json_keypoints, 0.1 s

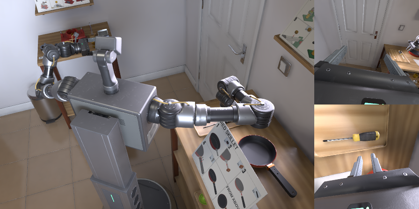R 401 -479 966, 22 -15 -97, 70 -66 26, 26. L 494 348 1242, 68 -72 -15, -74 -67 -12, 110. Base. Camera -673 -568 2162, 63 31 -71, 37 -92 -7
{"right": {"points": [375.2, -461.0, 1082.0, 385.0, -463.8, 960.3, 417.1, -494.1, 972.1]}, "left": {"points": [413.1, 434.7, 1260.4, 446.2, 304.9, 1234.5, 542.0, 391.4, 1249.7]}, "base": [0.0, 0.0, 0.000]}

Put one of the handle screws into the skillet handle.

{"right": {"points": [405.8, -416.9, 1079.9, 411.8, -413.3, 957.9, 444.5, -443.8, 967.1]}, "left": {"points": [414.0, 435.1, 1259.6, 447.0, 305.2, 1233.8, 542.9, 391.7, 1248.8]}, "base": [0.1, 0.0, 0.000]}
